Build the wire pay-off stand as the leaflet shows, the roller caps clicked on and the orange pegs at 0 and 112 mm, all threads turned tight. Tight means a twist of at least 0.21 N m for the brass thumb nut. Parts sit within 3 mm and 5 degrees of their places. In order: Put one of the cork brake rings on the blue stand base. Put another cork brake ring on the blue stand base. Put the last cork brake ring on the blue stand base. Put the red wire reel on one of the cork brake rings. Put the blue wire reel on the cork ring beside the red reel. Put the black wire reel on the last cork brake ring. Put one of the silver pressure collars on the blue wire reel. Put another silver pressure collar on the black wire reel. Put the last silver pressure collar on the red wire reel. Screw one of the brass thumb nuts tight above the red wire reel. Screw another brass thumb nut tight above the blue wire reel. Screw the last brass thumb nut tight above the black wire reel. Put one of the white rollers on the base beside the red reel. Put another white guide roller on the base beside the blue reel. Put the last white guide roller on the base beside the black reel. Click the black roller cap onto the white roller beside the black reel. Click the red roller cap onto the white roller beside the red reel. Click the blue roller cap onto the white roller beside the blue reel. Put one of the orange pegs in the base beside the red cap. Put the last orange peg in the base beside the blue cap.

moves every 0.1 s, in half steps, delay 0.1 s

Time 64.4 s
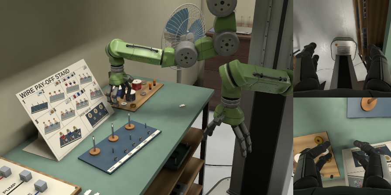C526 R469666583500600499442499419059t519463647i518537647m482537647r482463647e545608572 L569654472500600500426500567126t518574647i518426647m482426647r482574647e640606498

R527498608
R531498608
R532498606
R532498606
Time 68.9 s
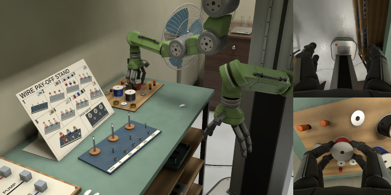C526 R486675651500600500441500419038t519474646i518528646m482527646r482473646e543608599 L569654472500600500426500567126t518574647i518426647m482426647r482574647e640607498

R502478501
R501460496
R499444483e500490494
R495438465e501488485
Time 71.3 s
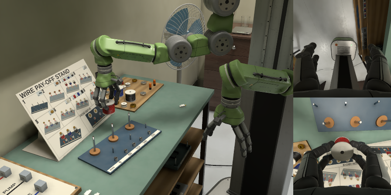C526 R459652543501600501441501419038t519474646i518527646m482527646r482474646e535597560 L569654472500600500426500567126t518574647i518426647m482426647r482574647e640606498

R476486395
R476486395
R476486395
R478488402
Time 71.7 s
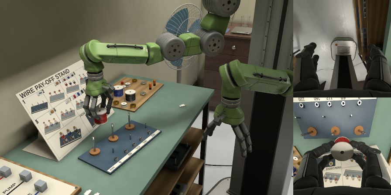C526 R453650520501600500441501419038t519474646i518527646m482527646r482474646e526592549 L569654472500600500426500567126t518574647i518426647m482426647r482574647e640606498

R482490416
R486496436
R492508461
R499516485
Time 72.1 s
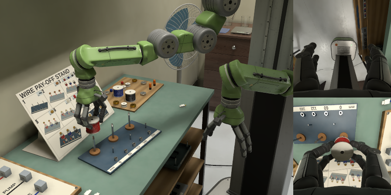C526 R449649503501600500441501419038t519474646i518527646m482527646r482474646e518585539 L569654472500600500426500567126t518574647i518426647m482426647r482574647e640606498

R503512499
hold
R501498503
hold
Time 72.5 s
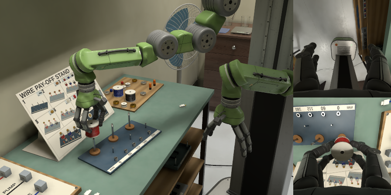C526 R449652502500600500441500419038t519474646i518527646m482527646r482474646e518585537 L569654472500600500426500567126t518574647i518426647m482426647r482574647e640606498

hold
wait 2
R503502503
R504506506
R505510504
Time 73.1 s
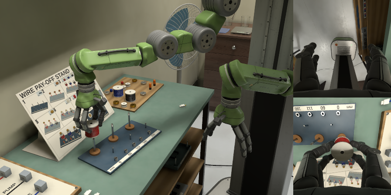C526 R449652502500600500441500419038t519474646i518527646m482527646r482474646e518586537 L569654472500600500426500567126t518574647i518426647m482426647r482574647e640606498

R504510501
R502512501500498500500
R502512501
R504514501
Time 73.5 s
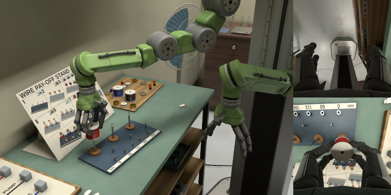C526 R449656503500600500442500419038t519474646i518527646m482527646r482474646e518587538 L569654472500600500426500567126t518574647i518426647m482426647r482574647e640606498

R504518501
R504532501
R503542499
R504550499
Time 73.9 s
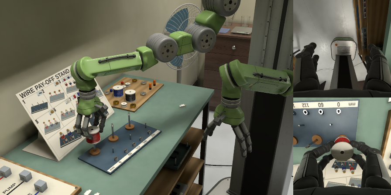C526 R449660503500600500442500419038t519474646i518527646m482527646r482474646e517589538 L569654472500600500426500567126t518574647i518426647m482426647r482574647e640606498

R504552501
R502538501
R502520501
hold
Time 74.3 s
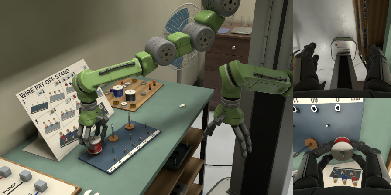C526 R449672503501600500442500419038t519474646i518527646m482527646r482474646e516592537 L569654472500600500426500567126t518574647i518426647m482426647r482574647e640606498

hold
R504500501
hold
Rt499513496i501481494m501481494r501518494
Rt500505499i500493499m500493499r500506499
Rt500499500i500501500m500501500r500499500
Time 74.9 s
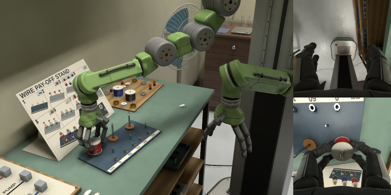C526 R449672503500600500442500419040t519473647i518528647m482528647r482472646e516592537 L569654472500600500426500567126t518574647i518426647m482426647r482574647e640606498

Rt500499500i500501500m500501500r500499500
Rt500498500i500501500m500501500r500499500
Rt500498500i500502500m500502500r500498500
Rt500494500i500505500m500505500r500494500
Rt500492500i500509500m500509500r500490500
Ri500507500m500507500r500493500
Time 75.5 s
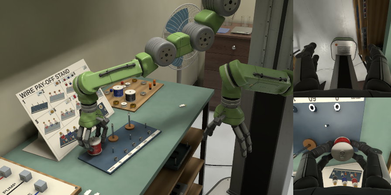C526 R449673503500600500442500419048t519468647i518532647m482532647r482468646e516592537 L569654472500600500426500567126t518574647i518426647m482426647r482574647e640606498

Ri500503500m500503500
hold
hold
R503494499
R503480499
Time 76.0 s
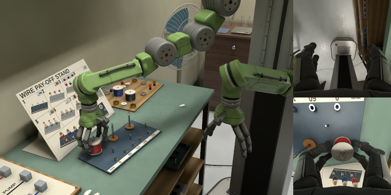C526 R449672503500600500442500419058t519463647i518537647m482537647r482463646e516592537 L569654472500600500426500567126t518574647i518426647m482426647r482574647e640606498

R504460501
R504434506e508492507
R508416515
R512426540
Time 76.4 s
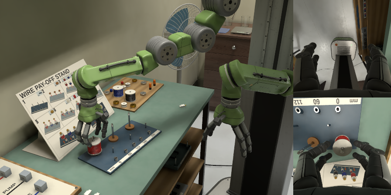C526 R449664503500600500442500419058t519463647i518537647m482537647r482463646e518591538 L569654472500600500426500567126t518574647i518426647m482426647r482574647e640606498

R515450568
R520480591
R522500604
R524512609
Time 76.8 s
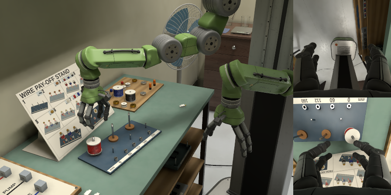C526 R451653516499600499442499419058t519463647i518537647m482537647r482463646e523593546 L569654472500600500426500567126t518574647i518426647m482426647r482574647e640606498

R524512611
R524512611
R524510611
R524510609
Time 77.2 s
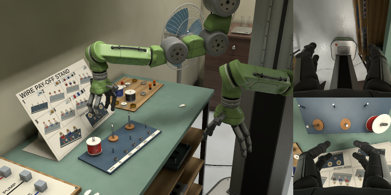C526 R456656540500600499442499419058t519463647i518537647m482537647r482463646e531598557 L569654472500600500426500567126t518574647i518426647m482426647r482574647e640606498

R525510608
R524510609
R522510609
R522510609
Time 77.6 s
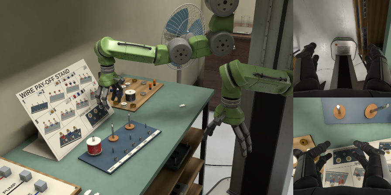C526 R460658563500600499442499419058t519463647i518537647m482537647r482463646e538602567 L569654472500600500426500567126t518574647i518426647m482426647r482574647e640606498

R522510609
R520510610
R515510611
R508510608
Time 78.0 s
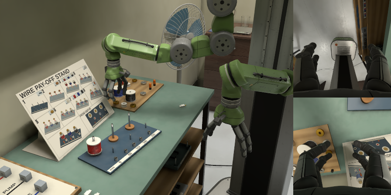C526 R465661590500600499442499419058t519463647i518537647m482537647r482463646e540605577 L569654472500600500426500567126t518574647i518426647m482426647r482574647e640606498

R501508610e482508542 Le500498500
R496508611
R493508607
R490506600
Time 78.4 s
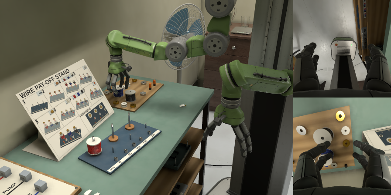C526 R465664614500600499442499419058t519463647i518537647m482537647r482463646e535604587 L569654472500600500426500567126t518574647i518426647m482426647r482574647e640606498

R488506587
R490504562
R495500539
R499498516
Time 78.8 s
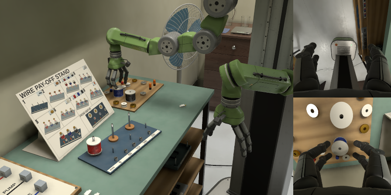C526 R462666631501600499442500419058t519463647i518537647m482537647r482463646e529602595 L569654472500600500426500567126t518574647i518426647m482426647r482574647e640606498

hold
hold
hold
R502498501
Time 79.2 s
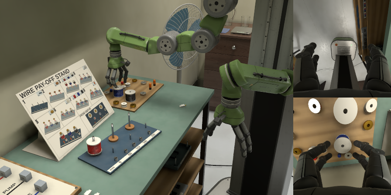C526 R462665632500600500442500419058t519463647i518537647m482537647r482463646e529602595 L569654472500600500426500567126t518574647i518426647m482426647r482574647e640606498

hold
hold
hold
R503512499
R501526496
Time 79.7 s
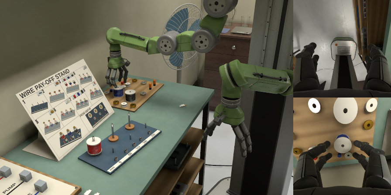C526 R462667632500600500442500419058t519463647i518537647m482537647r482463646e529602595 L569654472500600500426500567126t518574647i518426647m482426647r482574647e640606498

R501532496
R500530500
R502526501
R504516499
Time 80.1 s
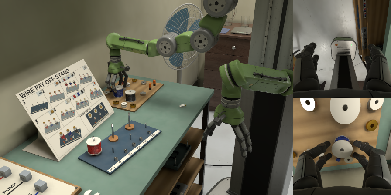C526 R461673632500600500442500419058t519463647i518537647m482537647r482463646e529603595 L569654472500600500426500567126t518574647i518426647m482426647r482574647e640606498

R504506499
hold
hold
hold
Rt500505500i500495500m500495500r500505500
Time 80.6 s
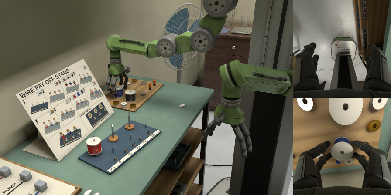C526 R462675632500600500442500419058t519463647i518537647m482537647r482463646e529604595 L569654472500600500426500567126t518574647i518426647m482426647r482574647e640606498

hold
Rt500505500i500495500m500495500r500505500
Rt500505500i500495500m500495500r500505500
Rt500505500i500495500m500495500r500505500
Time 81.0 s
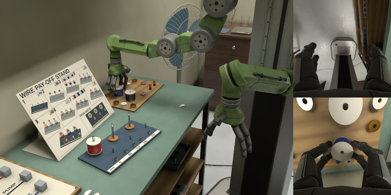C526 R461675632500600500442500419047t519469647i518532647m482532647r482468647e529604595 L569654472500600500426500567126t518574647i518426647m482426647r482574647e640606498

Rt500505500i500495500m500495500r500505500
Rt499500500i500495500m500495500r500505500
Rt500503499i500496499m500496499r500504499
Rt500510497i500486496m500486496r500513496
Rt500517495i500478493m500478493r500522493
R502488501t500519494i500475491m500475491r500525491
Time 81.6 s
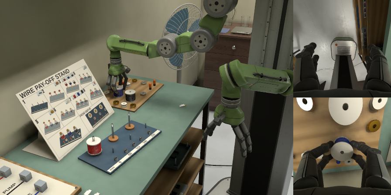C526 R462675632500600500442500419040t519472646i518528646m482527646r482472646e529604595 L569654472500600500426500567126t518574647i518426647m482426647r482574647e640606498

R502468501r500524492
R503448491t499512496i500483495m500483495r500516495
R505434474t499512497r500516496
R505440447t499513496i500481494m500481494r500519494
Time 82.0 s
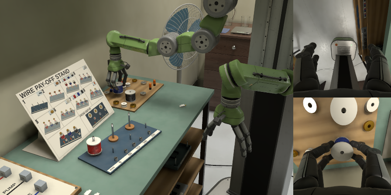C526 R462665629500600500442500419038t519473646i518527646m482527646r482473646e530602593 L569654472500600500426500567126t518574647i518426647m482426647r482574647e640606498

R505460417t500516495i500478493m500478493r500521493
R505476398t500517494i500476492m500476492r500524492
R505482390
R504484387
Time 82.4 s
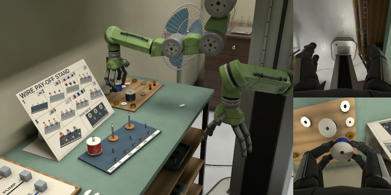C526 R462659609500600501442500419038t519474646i518527646m482527646r482473646e535603583 L569654472500600500426500567126t518574647i518426647m482426647r482574647e640606498

R504484387t499517495
R506484388
R506484388
R506484388
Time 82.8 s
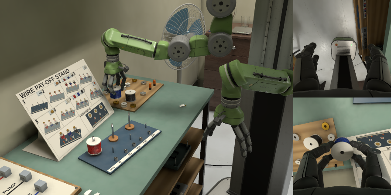C526 R463656588500600501442500419038t519473646i518527646m482527646r482473646e538602576 L569654472500600500426500567126t518574647i518426647m482426647r482574647e640606498

R506484388e506498464 Le500498500
R506484388
R506484388
R506484388
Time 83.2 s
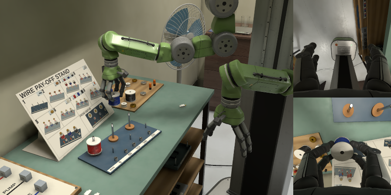C526 R464653564500600501442500419038t519473646i518527646m482527646r482473646e540601568 L569654472500600500426500567126t518574647i518426647m482426647r482574647e640606498

R506482388
R505482390
R505484390
R505486403
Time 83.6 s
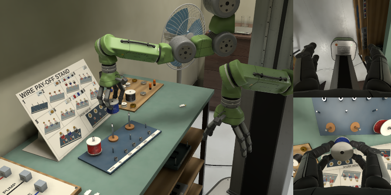C526 R464650537500600501442501419038t519473646i518527646m482527646r482473646e538597557 L569654472500600500426500567126t518574647i518426647m482426647r482574647e640606498

R506490420
R505500447
R505514474
R503516491
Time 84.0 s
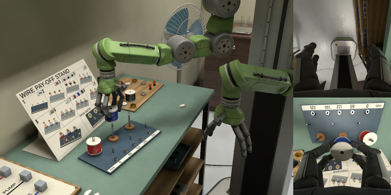C526 R465651525500600500442500419038t519473646i518527646m482527646r482473646e537596552 L569654472500600500426500567126t518574647i518426647m482426647r482574647e640606498

hold
hold
hold
hold
hold
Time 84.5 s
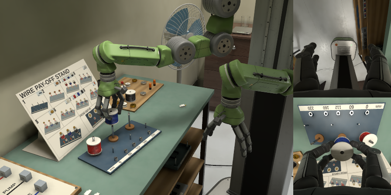C526 R465652525500600500442500419038t519473646i518527646m482527646r482473646e537597552 L569654472500600500426500567126t518574647i518426647m482426647r482574647e640606498

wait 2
R502502501
R503506503
R503508503
R502510501
